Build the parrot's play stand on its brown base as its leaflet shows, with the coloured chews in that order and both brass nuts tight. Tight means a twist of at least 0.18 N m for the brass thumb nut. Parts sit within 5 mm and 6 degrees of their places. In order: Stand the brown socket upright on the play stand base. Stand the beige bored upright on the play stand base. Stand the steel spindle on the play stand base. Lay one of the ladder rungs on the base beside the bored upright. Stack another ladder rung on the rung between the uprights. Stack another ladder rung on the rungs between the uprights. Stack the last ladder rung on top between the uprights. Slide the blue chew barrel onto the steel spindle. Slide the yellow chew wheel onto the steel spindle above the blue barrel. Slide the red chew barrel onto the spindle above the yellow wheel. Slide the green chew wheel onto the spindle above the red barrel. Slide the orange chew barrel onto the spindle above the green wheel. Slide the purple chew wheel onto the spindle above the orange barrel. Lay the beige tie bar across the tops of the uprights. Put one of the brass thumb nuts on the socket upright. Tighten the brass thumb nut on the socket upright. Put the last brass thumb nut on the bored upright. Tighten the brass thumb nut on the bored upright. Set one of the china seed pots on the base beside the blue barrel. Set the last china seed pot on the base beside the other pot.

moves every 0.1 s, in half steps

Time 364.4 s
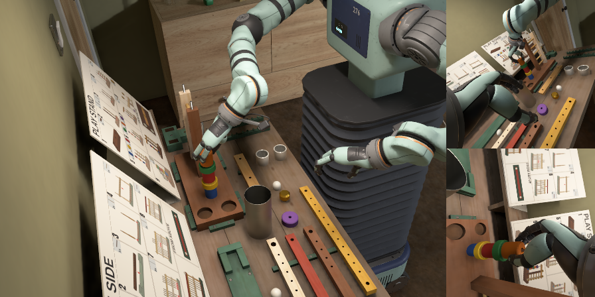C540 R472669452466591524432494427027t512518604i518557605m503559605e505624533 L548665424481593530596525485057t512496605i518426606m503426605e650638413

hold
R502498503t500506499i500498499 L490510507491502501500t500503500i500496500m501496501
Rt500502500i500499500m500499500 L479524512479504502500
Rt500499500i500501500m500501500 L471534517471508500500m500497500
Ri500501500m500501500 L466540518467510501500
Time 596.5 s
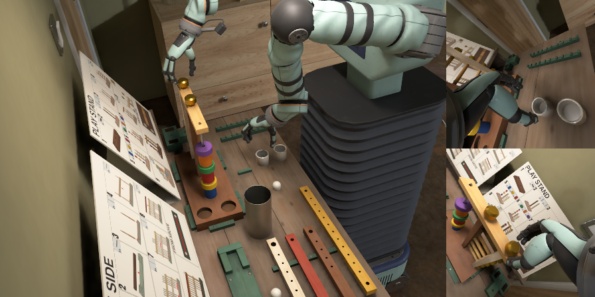C540 R458637497500600500418501443040t512513604i518566605m503566605e489587585 L509694491498600502589503454060t512497604i518424605m503424605e526584452

R521480534498500497500t501500500 L507526503
R529502550497498495500
R535512570493496493500
R541522586489494491500
R546532590487494487500
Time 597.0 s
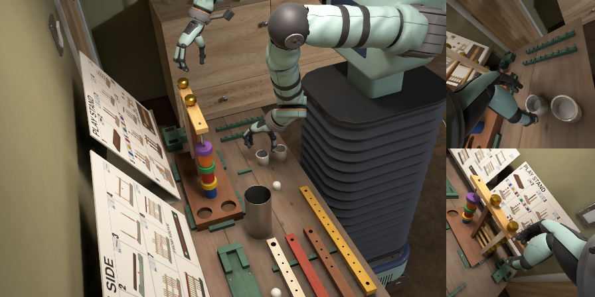C540 R466636513505600494419501441040t513513604i518566605m503566605e494588604 L509699492500600500589500453060t512497604i518424605m503424605e525587453

R551540584484492484500
R554550577480490482500
R555556571477490480500 L502498499
R557560567477488477500
R556560566476488475500
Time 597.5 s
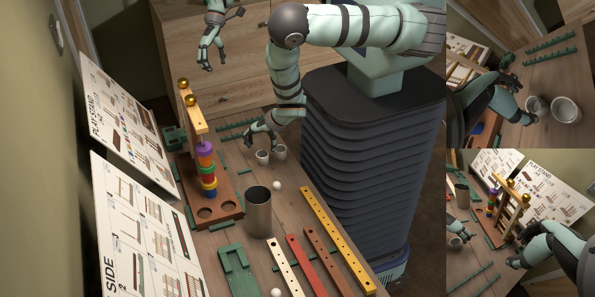C540 R480651534523594477425502433040t513513604i518566605m503566605e509595630 L509699492500600500589500453060t512497604i518424605m503424605e525587453

R556560566474488476500
R552556564477488480500
R544546550482492483500
R532534536487494487500
R518518519493496493500
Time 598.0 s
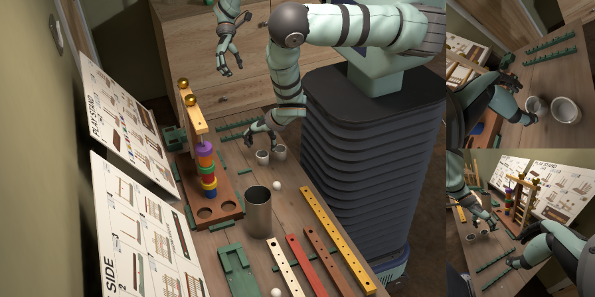C540 R492663548540584463431500427040t513513604i518566605m503566605e522598641 L509699492500600500589500453060t512497604i518424605m503424605e525587453

hold
R503498498499500498500
hold
hold
hold
hold
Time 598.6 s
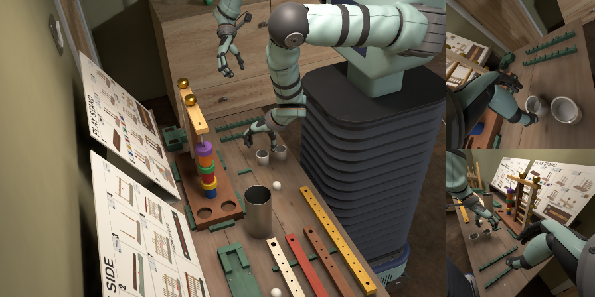C540 R493665550542582461432500427040t513513604i518566605m503566605e523599642 L509699492500600500589500453060t512497604i518424605m503424605e525587453

R502496496 L502498496
hold
hold
hold
L503508498t500493500i500505500m500505500
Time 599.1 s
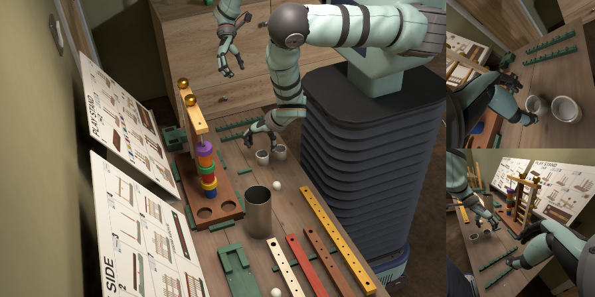C540 R493665549542582461432500427040t513513604i518566605m503566605e523599642 L509699492500600500589500453060t512497604i518424605m503424605e525587453

L503518498
L503522498t500494500i500505500m500505500
L503522498t500495500i500505500m500505500
L503522498t500495500i500505500m500505500
L503520498497500499500i500505500m500505500
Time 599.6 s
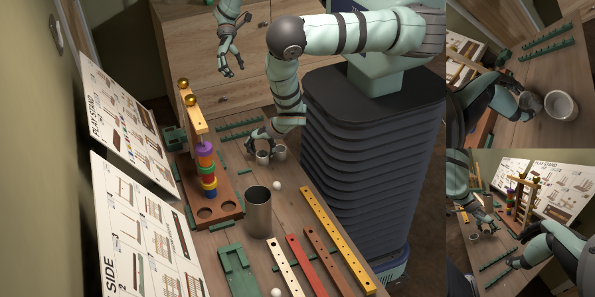C540 R493665549542582461432500427040t513513604i518566605m503566605e523599642 L509706492500600500589500454042t513487604i518433605m503433605e524594453

L503512498t500496500i500505500m500505500
L503502501500500500500t500496500i500505500m500505500
Li500505500m500505500
Lt500501500i500499500m500505500
Lt501500500i500501500m501500500
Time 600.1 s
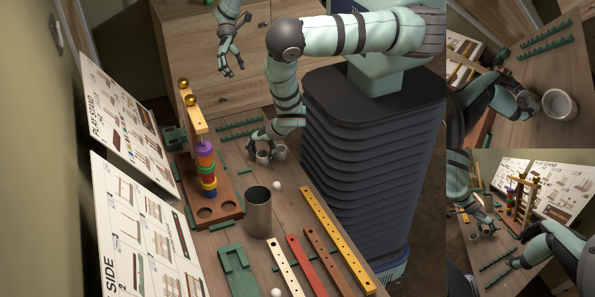C540 R493665550542582461432500427040t513513604i518566605m503566605e523599642 L509707492500600499589499453036t513487604i518436605m503439605e524595454

Lt500495499i500504499m500500499
Lt501489499i500507499m500501499
L503494498t500491499i500505499
L503472498i500505499m500503500
L501448494500502500500i500506499
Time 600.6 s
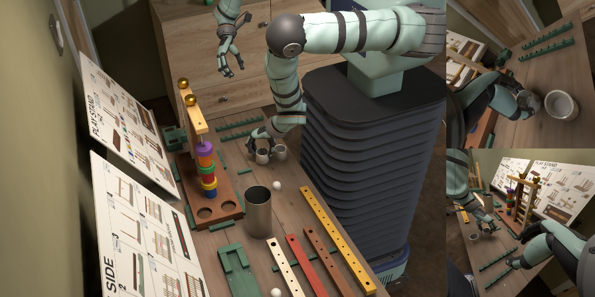C540 R493665549542582461432500427040t513513604i518566605m503566605e523599642 L509703491500600499588500453034t513485604i518438605m503438605e524593454

L496436483500504500500
L489434469500504500500t500491499
L482444452500506500500t501490498i499507499m500503499
L476458436500510500500t501489498
L469464422502512499500
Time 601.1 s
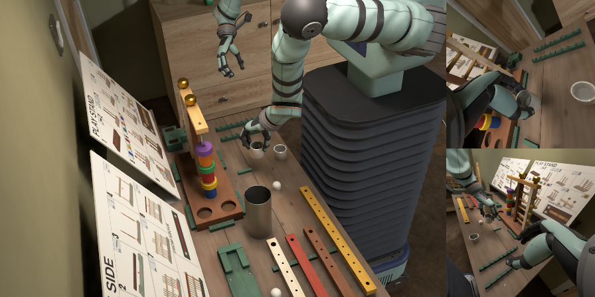C540 R493665550542582461432500427040t513513604i518566605m503566605e523599642 L505690482500600499586500448034t513484604i518438605m503439605e531578443

L465466413502512499500m500504499
L465466408500514500500
L465466408500514500500
L466464410500514500500
L467466411500514500500
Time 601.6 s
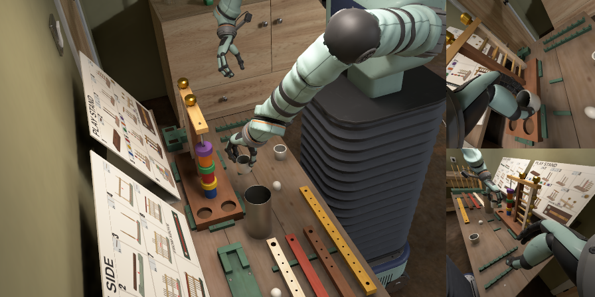C540 R493665549542582461432500427040t513513604i518566605m503566605e523599642 L494680455500600500577500436033t513484604i518438605m503439605e547578417

L464466411500512500500e572560413
L465466408498512501500
L467468409498512501500
Re496502498 L467470419501514502500e528558469
R503498501 L461484435501514502500e501564487
